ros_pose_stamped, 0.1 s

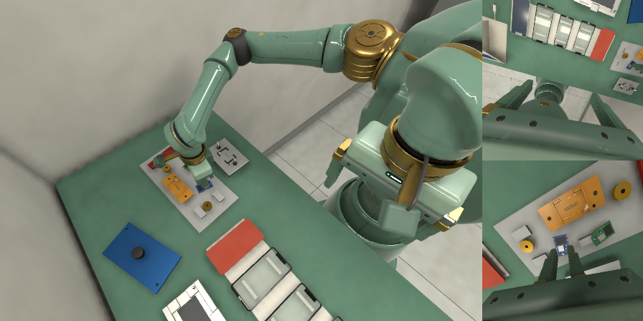R 483 -420 44, 0 0 -100, -24 -97 0, 20. L 409 -52 326, 0 0 -100, 0 -100 0, 110. Base. Camera 629 -62 657, -37 -44 -82, -72 69 -5
right_pose: {position: {x: 0.4832, y: -0.4200, z: 0.0436}, orientation: {x: 0.992, y: -0.123, z: 0.001, w: 0.001}}
right_gripper: {position: 0.0203}
left_pose: {position: {x: 0.4091, y: -0.0516, z: 0.3261}, orientation: {x: -1.000, y: 0.000, z: 0.000, w: 0.000}}
left_gripper: {position: 0.1100}
base: {forward: 0.0000, left: 0.0000, turn_left: 0.000}

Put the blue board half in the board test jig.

right_pose: {position: {x: 0.4832, y: -0.4195, z: 0.0440}, orientation: {x: 0.992, y: -0.123, z: 0.002, w: 0.002}}
right_gripper: {position: 0.0173}
left_pose: {position: {x: 0.4092, y: -0.0516, z: 0.3260}, orientation: {x: -1.000, y: 0.000, z: 0.000, w: 0.000}}
